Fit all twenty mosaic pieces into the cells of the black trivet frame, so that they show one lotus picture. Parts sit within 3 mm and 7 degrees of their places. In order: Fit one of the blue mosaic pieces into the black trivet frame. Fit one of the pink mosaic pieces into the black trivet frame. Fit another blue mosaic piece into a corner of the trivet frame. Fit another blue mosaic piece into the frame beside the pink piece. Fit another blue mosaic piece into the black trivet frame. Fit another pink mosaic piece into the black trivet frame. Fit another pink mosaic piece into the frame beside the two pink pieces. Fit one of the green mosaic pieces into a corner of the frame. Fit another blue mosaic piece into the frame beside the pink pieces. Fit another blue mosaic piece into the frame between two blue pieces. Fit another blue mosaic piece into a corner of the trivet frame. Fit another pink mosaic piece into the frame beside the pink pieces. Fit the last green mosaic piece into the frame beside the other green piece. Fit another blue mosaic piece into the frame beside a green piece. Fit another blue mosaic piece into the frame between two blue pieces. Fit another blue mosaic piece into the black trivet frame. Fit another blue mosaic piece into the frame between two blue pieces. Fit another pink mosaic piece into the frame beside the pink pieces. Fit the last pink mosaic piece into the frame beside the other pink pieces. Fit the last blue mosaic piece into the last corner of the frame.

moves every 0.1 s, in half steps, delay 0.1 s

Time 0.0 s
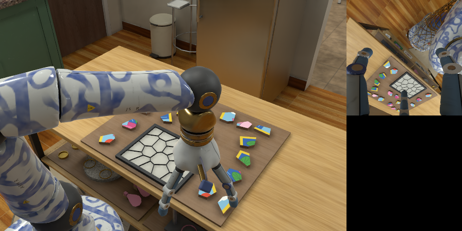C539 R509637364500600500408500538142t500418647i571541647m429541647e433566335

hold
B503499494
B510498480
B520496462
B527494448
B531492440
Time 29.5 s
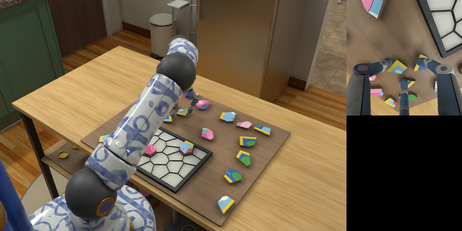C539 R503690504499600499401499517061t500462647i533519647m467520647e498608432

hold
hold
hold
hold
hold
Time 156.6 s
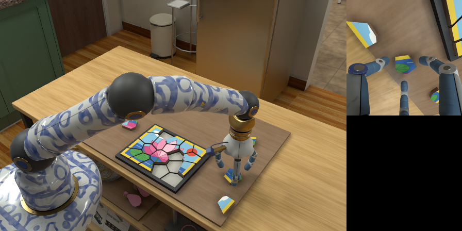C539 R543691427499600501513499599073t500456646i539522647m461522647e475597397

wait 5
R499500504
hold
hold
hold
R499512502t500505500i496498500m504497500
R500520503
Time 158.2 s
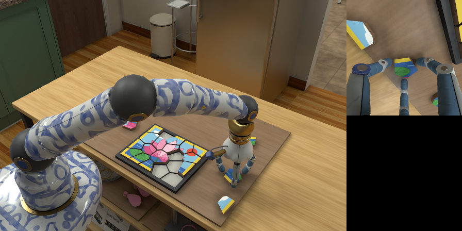C539 R543696427499600501513499599057t500464646i532518647m469518647e476598397

Rt500504500i495498500m505497500
Rt500504500i495498500m505497500
Rt500504501i496497500m505497500
Rt500501501i500499500m501499500
Rt500502499i495497498m505497498
Rt500506497i491495496m509495496
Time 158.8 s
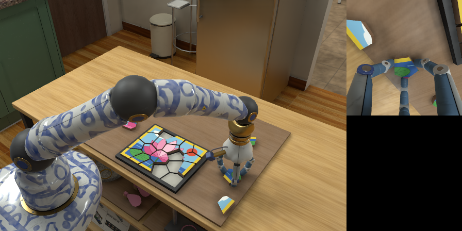C539 R543696427499600501513499599048t500468647i528516647m473515647e476598397

Rt500509496i487493495m512493495
R498500503i488494496m511494496
R499486504t500508498m511495496
R496470505t500507498
R481466505502496501500
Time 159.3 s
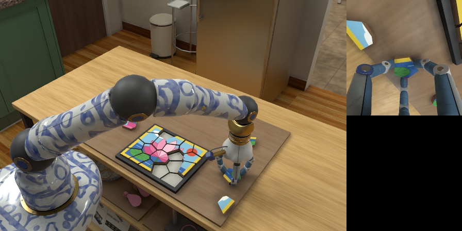C539 R543692427499600501513499599045t500469646i527516646m474514646e475597397

R460470507503492502500
R433476509504488505500
R406482514507482508500
R387492517508478509500e447460450
R374500517508476509500e445462451
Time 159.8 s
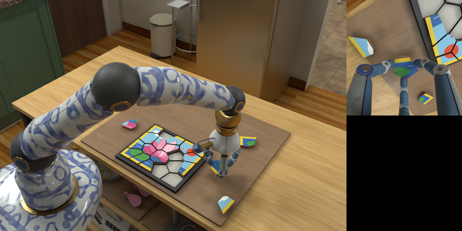C539 R527686429496600505502495600045t500469646i527516646m474514646e464585393

R371502518508476509500
R373504519507476510500
R385506519507478510500i489493496m511496496
R405508516506480509500
R433508512504486508500
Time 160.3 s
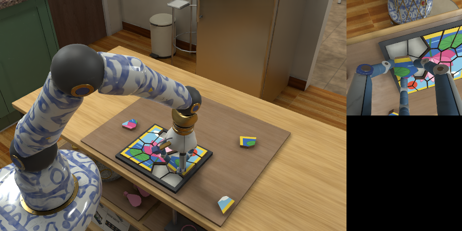C539 R495687432488599510482488598045t500469646i527515646m475514646e449575390

R460508510502492507500
R482506507500496503500
hold
hold
hold
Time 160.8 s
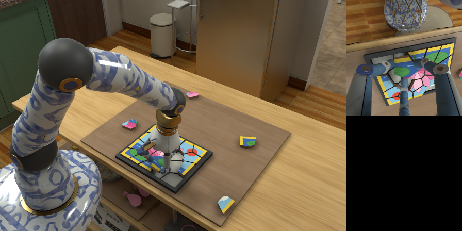C539 R487688433485598510477486596045t500469646i527515646m475514646e448574390

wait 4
R501504506
hold
R501504506i488494496m511497497
hold
hold
R502512504499498502500
R502520504495498504500
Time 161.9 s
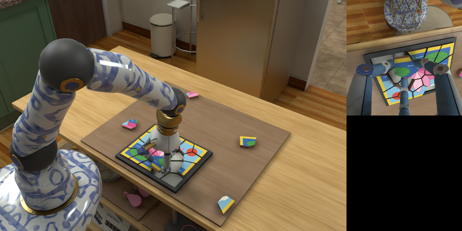C539 R487688433485598510477486596045t500469646i527515646m475515646e449575390

R501526506
R501524506
R499520504
R500516503
R499510504
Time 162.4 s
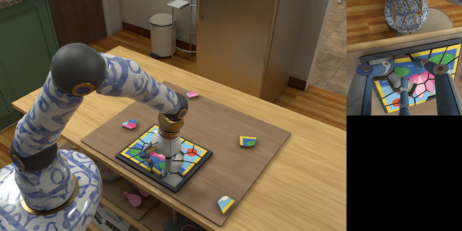C539 R488693433483598508476488596045t500469646i527515646m475515646e453577391

hold
hold
R499506504t500506498i491496497m508497497
Rt500502499i497499499m503499499
Rt500499500i501500500m499500500
R499502504t500499500i501501500m499501500
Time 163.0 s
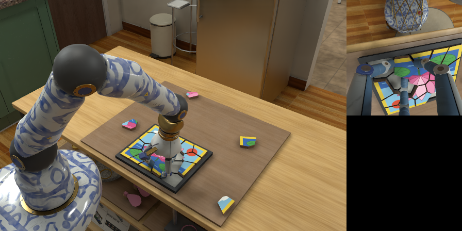C539 R487693433483598508476488596046t500468646i528516646m474515646e453577391

R499488504t500498500i502501500m499501500
R503474502500502500500t500498500i502501500m498502500
R515470494498512499500t500494500i505503500m494504500e479496469
R532478481498526496500m493504500
R557490465496542495500t500496500
